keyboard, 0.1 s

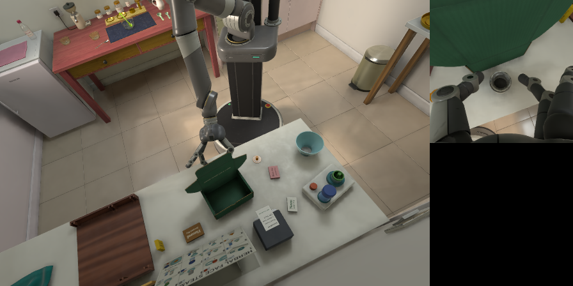R -122 859 442, 4 71 -70, -100 0 -6, 72, tips 0 -49 176, 30 123 158, 0 46 178, -30 123 159. Base. Camera 951, -13 84 53, 99 15 0

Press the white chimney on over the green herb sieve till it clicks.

> f9
